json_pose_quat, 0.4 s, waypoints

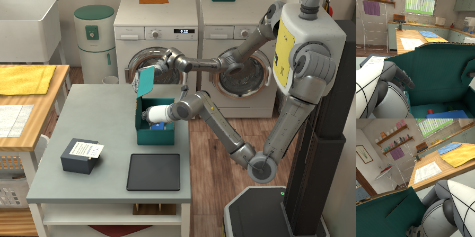R 697 -94 153, 23 86 -46, 97 -25 1, 3, tips 16 35 133, 25 53 135, 6 56 134, -11 61 130. L 618 96 141, 5 -65 -75, -100 -6 -1, 59, tips 10 0 134, 16 -104 135, 7 -47 79, -11 -44 70. Base. Camera 564 1401 1084, -2 -81 -59, -100 2 0
{"right": {"position": [0.697, -0.094, 0.153], "rotation": [0.315, -0.675, -0.525, -0.412], "gripper": 0.003, "thumb": [0.016, 0.035, 0.133], "index": [0.025, 0.053, 0.135], "middle": [0.006, 0.056, 0.134], "ring": [-0.011, 0.061, 0.130]}, "left": {"position": [0.618, 0.096, 0.141], "rotation": [0.236, 0.680, -0.644, 0.260], "gripper": 0.059, "thumb": [0.010, 0.000, 0.134], "index": [0.016, -0.104, 0.135], "middle": [0.007, -0.047, 0.079], "ring": [-0.011, -0.044, 0.070]}, "base": [0.000, 0.000, 0.000]}

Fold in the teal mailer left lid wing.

{"right": {"position": [0.697, -0.093, 0.139], "rotation": [0.313, -0.680, -0.522, -0.408], "gripper": 0.000, "thumb": [0.019, 0.066, 0.120], "index": [0.020, 0.033, 0.125], "middle": [0.006, 0.046, 0.130], "ring": [-0.011, 0.060, 0.130]}, "left": {"position": [0.647, 0.171, 0.162], "rotation": [0.299, 0.673, -0.579, 0.350], "gripper": 0.061, "thumb": [0.010, 0.001, 0.134], "middle": [0.007, -0.047, 0.080]}}
